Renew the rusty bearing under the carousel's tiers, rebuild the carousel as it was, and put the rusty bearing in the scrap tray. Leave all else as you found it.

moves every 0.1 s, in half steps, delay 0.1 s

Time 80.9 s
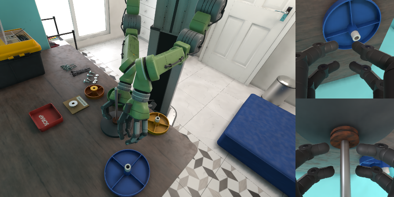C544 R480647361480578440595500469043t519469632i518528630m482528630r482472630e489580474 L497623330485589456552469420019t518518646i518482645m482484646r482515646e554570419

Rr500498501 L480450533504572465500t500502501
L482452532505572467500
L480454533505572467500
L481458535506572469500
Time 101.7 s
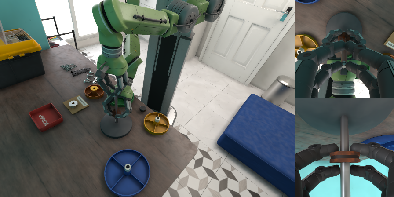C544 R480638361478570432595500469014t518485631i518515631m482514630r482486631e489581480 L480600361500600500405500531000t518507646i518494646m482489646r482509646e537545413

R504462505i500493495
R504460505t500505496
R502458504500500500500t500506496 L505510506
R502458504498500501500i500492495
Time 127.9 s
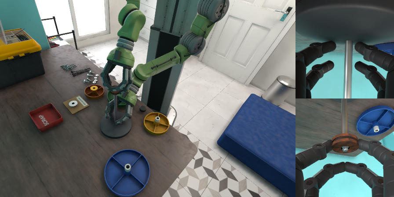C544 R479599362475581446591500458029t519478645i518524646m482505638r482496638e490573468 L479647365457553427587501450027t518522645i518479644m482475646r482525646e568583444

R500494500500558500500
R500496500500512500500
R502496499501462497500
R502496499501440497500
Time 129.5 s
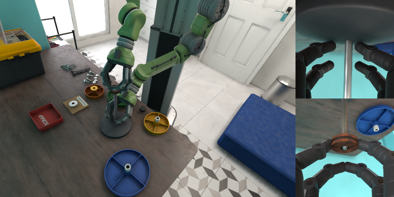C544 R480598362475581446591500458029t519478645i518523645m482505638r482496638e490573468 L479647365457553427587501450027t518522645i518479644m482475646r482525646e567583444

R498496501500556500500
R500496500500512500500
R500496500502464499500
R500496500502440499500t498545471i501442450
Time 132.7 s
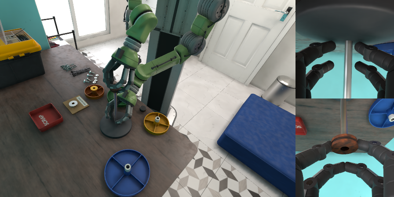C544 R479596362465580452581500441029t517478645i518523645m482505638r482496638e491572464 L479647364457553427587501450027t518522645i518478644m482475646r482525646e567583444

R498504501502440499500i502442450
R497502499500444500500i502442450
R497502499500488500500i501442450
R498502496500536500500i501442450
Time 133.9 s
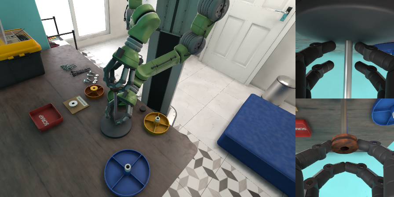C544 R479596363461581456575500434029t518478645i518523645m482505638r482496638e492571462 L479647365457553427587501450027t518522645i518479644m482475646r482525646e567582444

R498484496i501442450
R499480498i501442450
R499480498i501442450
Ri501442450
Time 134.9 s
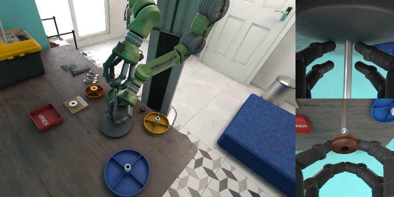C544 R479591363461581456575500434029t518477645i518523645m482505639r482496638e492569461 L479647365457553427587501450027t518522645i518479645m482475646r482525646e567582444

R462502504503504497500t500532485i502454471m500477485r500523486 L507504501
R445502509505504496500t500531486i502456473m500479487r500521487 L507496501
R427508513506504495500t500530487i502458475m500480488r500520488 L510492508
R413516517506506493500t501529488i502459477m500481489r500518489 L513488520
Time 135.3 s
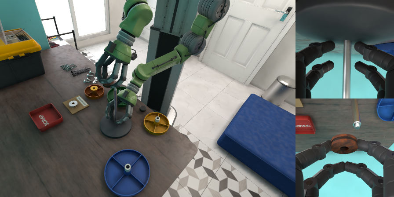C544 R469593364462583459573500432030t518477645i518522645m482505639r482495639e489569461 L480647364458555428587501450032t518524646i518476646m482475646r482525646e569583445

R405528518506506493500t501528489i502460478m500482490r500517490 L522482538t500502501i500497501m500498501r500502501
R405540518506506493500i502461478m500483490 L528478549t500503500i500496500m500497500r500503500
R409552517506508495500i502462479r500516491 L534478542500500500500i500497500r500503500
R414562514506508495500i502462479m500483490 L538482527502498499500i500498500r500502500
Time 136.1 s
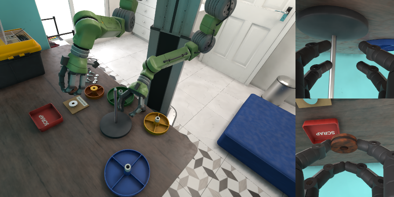C544 R430616370468590470567499426030t519476646i518522645m482505640r482495640e476572460 L496640370460558429588501452041t519528646i518472646m482472646r482528646e584582454

R429574512505506496500t500527489i502463480r500515491 L557492417512492492500
R433568512505504496500i502463480 L536490405516492491500
R443556510503504497500i502463480 L512490396517490490500
R455544507501504497500i502463480 L496490392517490490500
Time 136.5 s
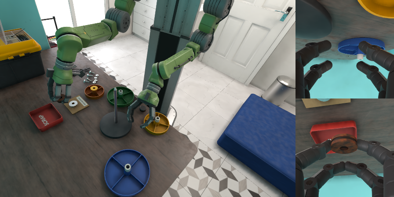C544 R415631373470592475564500423030t518476646i518522645m482505640r482495640e469571456 L506639351467568434590502457041t519528646i518472646m482472646r482528646e575581446

R471530504502502499500i502463480 L486490395516490491500
R485516505i502463480 L485488397516492491500
R494504505500500500500i502463480 L487490414515492493500
Ri502463480 L491490432513492494500
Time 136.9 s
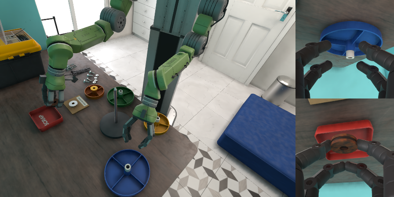C544 R409638373471593476563500422030t518476646i518522645m482505640r482495640e467570455 L503638328476577441593501463041t519528646i518472646m482472646r482528646e561576426

Ri502463480 L497492453
Ri502463480 L497494473504498498500
Ri502463480 L500498489
Ri502463480
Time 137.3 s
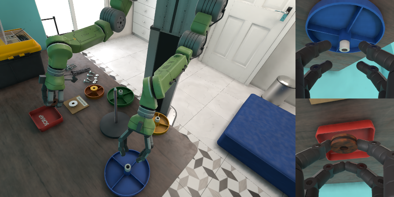C544 R409637374471593476563500422030t518476646i518522645m482505640r482495640e467570455 L502637319479581445594500465041t519528646i518472646m482472646r482528646e557572417

Ri502463481
Ri502463481
Ri502463481
Ri502463481
R503498503i502463481
R504496505i502463481 L500500504
Rt500528488i502463481
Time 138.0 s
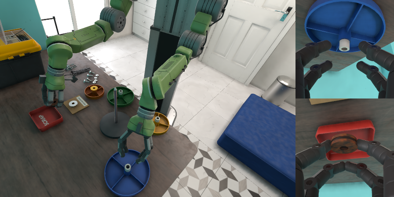C544 R409637374471593476563500422030t518476646i518522645m482505640r482495640e467570455 L502637319479581445594500466041t519528646i518472646m482472646r482528646e557572417

Ri502463481
Ri502463481
Ri502463481
Ri502463481
R497500497500502500500i502463481
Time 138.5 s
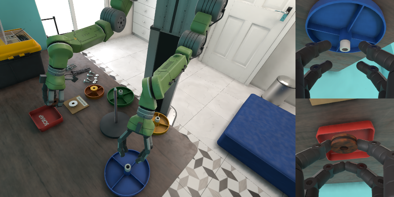C544 R409637374471593476563500422030t518476646i518522645m482505640r482495640e467570455 L502637319479581445594500466041t519528646i518472646m482472646r482528646e557572417

R489502490500504500500i502463481
R475508478500506500500i502463481
R465514470500508500500i502463481
R466522469500506500500i502463481
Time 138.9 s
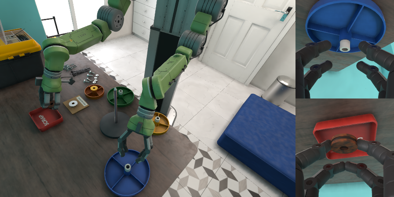C544 R404640369470593478559500420030t518476646i518522645m482505640r482495640e462566448 L502637319479581445594500466041t519528646i518472646m482472646r482528646e557572417

R476532476500506500500i502463481
R486542489i502463481
R497546499i502463481
R503536503i502463481
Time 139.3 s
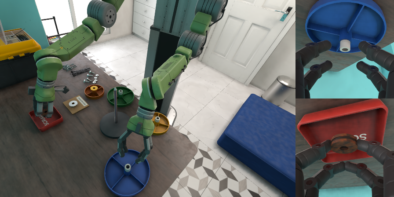C544 R400649366470593479557500418030t518476646i518522645m482505640r482495640e457559440 L502637319479581445594500466041t519528646i518472646m482472646r482528646e557572417

R503522503t500521492i502471488m500488494r500512494
R503508503498496501500t500507498i501489497m500496498r500504498
Rt500499500i500501500m500501500r500499500
R502498504500496500500t500499500r500499500
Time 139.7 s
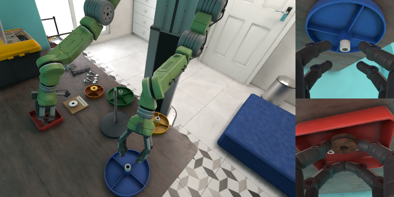C544 R400652366470593478559500419033t518475646i518524646m482507640r482494640e456558438 L502637319479581445594500466041t519528646i518472646m482472646r482528646e557572417

R502498504500498500500t500498500i500501500m500501500r500499500
Rt500498500i500501500m500502500r500498500
Rt500494500i500505500m500508502r500492502
R503490503t500489500i500510500m500519504r500481504
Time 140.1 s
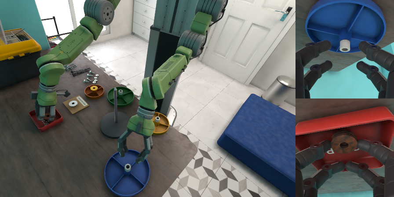C544 R400652366470593478559500419038t518472646i518527646m482510641r482490641e455557438 L502637319479581445594500466041t519528646i518472646m482472646r482528646e557572417

R503478503t500489500i500511500m500520505r500480505
R502458504t500496501i500505501m500516504r500484504
R502444505t500501500m500511502r500489502
R511446510499500503500
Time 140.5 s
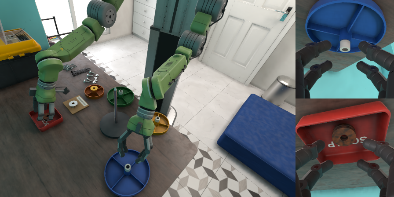C544 R400645366470593477559500419055t518464647i518535647m482531646r482470646e458562443 L502637319479581445594500466041t519528646i518472646m482472646r482528646e557572417

R521456517497502503500i500499500
R535476530496504506500t500501500m500502500r500498500
R548490544495506509500
R563500557492508512500
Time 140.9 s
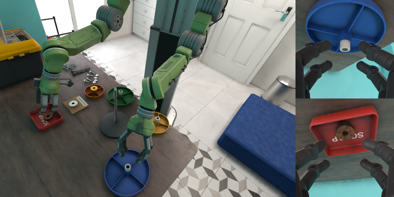C544 R407639372465591476557500418053t518465646i518535647m482534646r482466646e467570454 L502637319479581445594500466041t519528646i518472646m482472646r482528646e557572417

R573502566491508515500
R579504570491508515500
R576504567491508515500
R566504558492508512500
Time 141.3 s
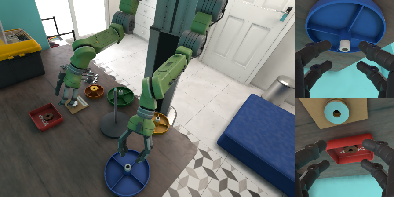C544 R423639386455585472552500415053t518466646i518535647m482534646r482466646e481579474 L502637319479581445594500466041t519528646i518472646m482472646r482528646e557572417

R551504545493506510500 L500498500
R534504531496504506500
R522504519498502505500
R510500508
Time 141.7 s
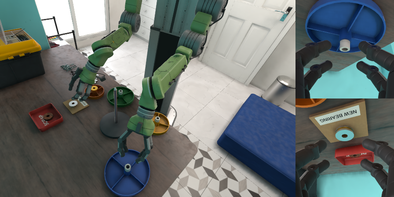C544 R431639393449581471549500413053t518466646i518535647m482534646r482466646e486581484 L502637319479581445594500466041t519528646i518472646m482472646r482528646e557572417

R504500505
hold
hold
R495502498 L498504496
R489508494 L498510490502500499500
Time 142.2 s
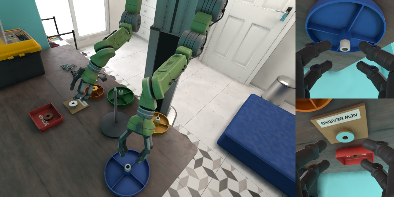C544 R431640393449581471549500413053t518466646i518535647m482534646r482466646e486581485 L502637319479581445594500466041t519528646i518472646m482472646r482528646e556572417

R479520487 L494520476
R470530483500502500500 L490532467499500498500
R470536483 L486536465
R473536484t500502500i500497500m500497500r500502500 L488534468500500500500t500498500i500502500m500502500r500498500e468464444
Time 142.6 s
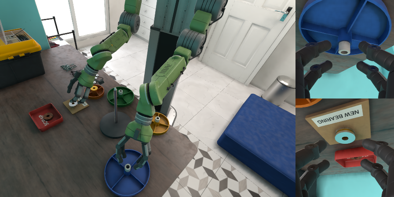C544 R426645390448581472549500413053t518466646i518535647m482534646r482466646e484581479 L500643313480581445594499466041t519528646i518472646m482472646r482528646e551566408

R481528491t500508500i500491500m500492500r500508500 L492524477t500492500i500508500m500508500r500492500
R489516496t500512500i500488500m500488500r500512500 L497512488t500488500i500511500m500511500r500489500
Rt500512500i500488500m500488500r500512500 L501500497t500488500i500512500m500512500r500488500
Rt500511500i500488500m500489500r500511500 Lt500498500i500502500m500502500r500498500
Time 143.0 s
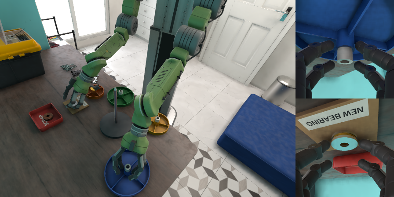C544 R422650388448581471549500413035t518475647i518526647m482525646r482475646e482581476 L498648308480581445594500466024t519519647i518479647m482480646r482520646e547561401

Rt500505498i500489497m500492498r500508498 L502500504t500494497i500511495m500509496r500491496
Rt500515493i500473488m500480491r500520491 Lt500484492i500526487m500522489r500478489
R498502501t500525488i500460479m500470483r500530483 Lt500474486i500537478m500533480r500467480
Rt500525489i500465483m500478488r500522488 Li500536481m500524486r500476486
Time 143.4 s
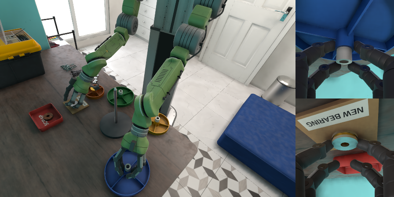C544 R422650388449581471548500413031t518476646i518523646m482508641r482492641e482581476 L498648308480581445594500466020t519517646i518481645m482494641r482506641e547561400

Rt500520492i500472488m500492497r500507497 Lt500473486i500538479m500523487r500477487
Rt500523490i500469485m500489494r500511495 Lt500473487
Rt500522491i500470487m500490495r500509496 L502496504
Rt500515495i500479493m500499500r500501500
Rt500511496i500484494m500503501r500497501 L502494504
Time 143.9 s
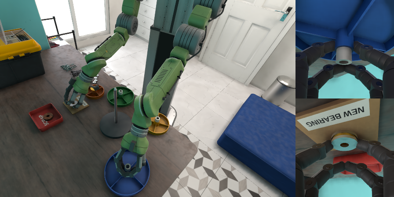C544 R422650388449581471549500413031t518477646i518523646m482506640r482494640e482581476 L498648308480581445594500466019t519516646i518481645m482495641r482505641e547561401

Rr500497501
hold
L501498502
R503494501
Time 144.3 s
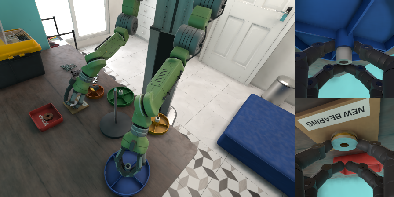C544 R422650388448581472549500413032t518476646i518524646m482508641r482491641e482581476 L498648308480581445594500466019t519516646i518481645m482495641r482505641e547562401

R503486501
R504472498500498500500
R512458497
R525446493500496500500e505490502
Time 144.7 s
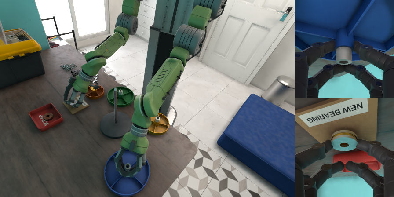C544 R422646388449581471549500413032t518476646i518524646m482508641r482491641e483581477 L498648308480581445594500466019t519516646i518481645m482495641r482505641e547561401

R541436484500494500500t500515495i500479493m500496499r500504499e507486501 Le498496496
R553428476500492500500t500518494i500476491m500492497r500508497
R559424476500490500500t500521492i500472489m500490495r500511495
R563420474500488500500t500523490i500468486m500488493r500512493
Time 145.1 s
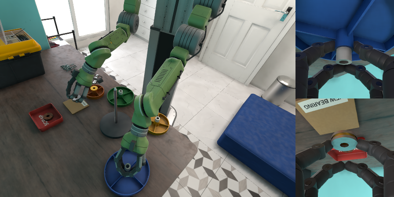C544 R432632384450581469553500415031t518476646i518524646m482506641r482494641e485579478 L498648308480581445594500466019t519516646i518481645m482495641r482505641e547561401

R565420473500490500500t501525488i500465483m500485491r500515491
R562418472500490500500t501526488i500463482m500484491r500516491
R562418472500490500500
R565420473500488500500
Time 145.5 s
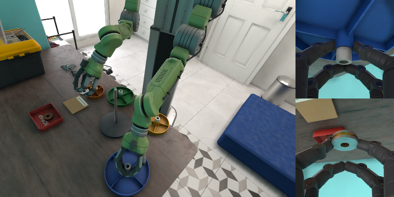C544 R445615377453581465560500420030t519477645i518524646m482505640r482495640e486576475 L498648308480581445594500466019t519516646i518481645m482495641r482505641e547561401

R565420473499488498500
R566424472501486497500
R572430470502480499500
R574442469500474500500
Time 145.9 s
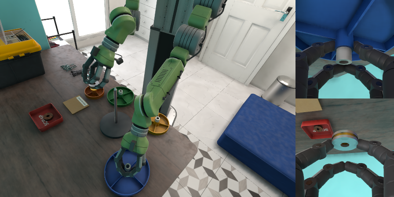C544 R460599371457581460568500427030t519477645i518524646m482505640r482495640e488572469 L498648308480581445594500466019t519516646i518481645m482495641r482505641e547561401

R572458470500470500500
R563474474500470500500
R552484479499472498500
R537492485499478498500
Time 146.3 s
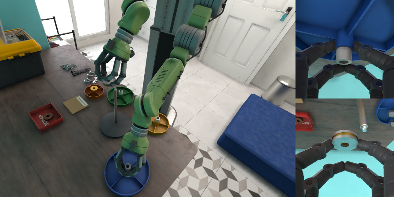C544 R475591364466581452582500443030t519477645i518524646m482505640r482495640e490570465 L498648308480581445594500466019t519516646i518481645m482495641r482505641e547561401

R525498493500484500500
R513500499498490501500
R504498500
R501498502
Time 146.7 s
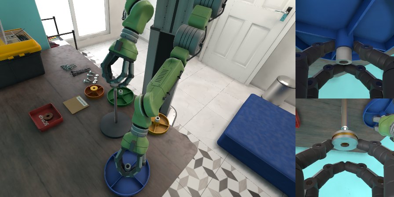C544 R480591362472581449588500452030t519477645i518524646m482505640r482495640e490570465 L498648308480581445594500466019t519516646i518481645m482495641r482505641e547561401

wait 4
R499498503
hold
hold
hold
R500506504t499537479i501449466m500470478r500530478
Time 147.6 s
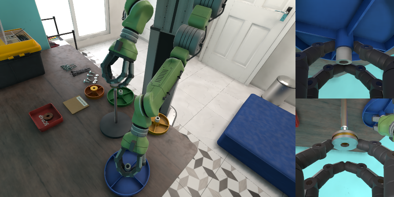C544 R479591362472581448588500452030t519477645i518524646m482505640r482495640e490570465 L498648308480581445594500466019t519516646i518481645m482495641r482505641e547561401

R500512504t499544471i501442453m500463467r500537467
R499518503t499546468i501440449m500460463r500540463
R501518502t500547467i501439448r500540463
R501516502t501546469
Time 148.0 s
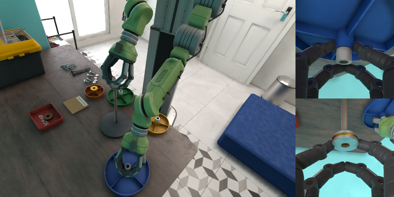C544 R479594362472581448588500452029t517479644i518524645m482504639r482495639e490572466 L498648308480581445594500466019t519516646i518481645m482495641r482505641e547561401

R501514502
hold
hold
R502500504502500499500
